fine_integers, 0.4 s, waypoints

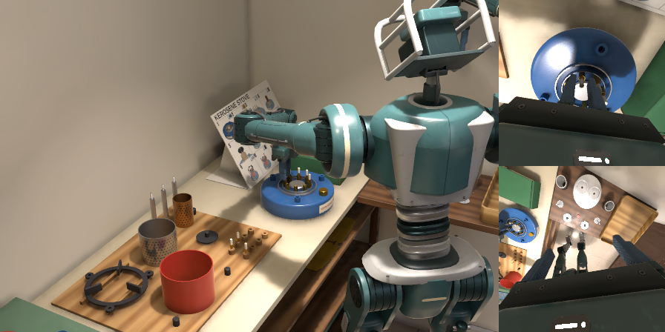R 524 -243 517, 0 0 -100, 0 -100 0, 110. L 548 260 105, 0 1 -100, 81 -59 -1, 22. Base. Camera -1281 575 1101, 88 -9 -46, -12 -99 -3
52408,-24258,51698,-31412,2,-4,11000,54790,26023,10463,-27906,-14270,-42,2185,0,0,0

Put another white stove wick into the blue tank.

52407,-24254,51702,-31413,4,-4,11000,54305,26389,12937,-27913,-14268,-49,2185,17,-1,-1
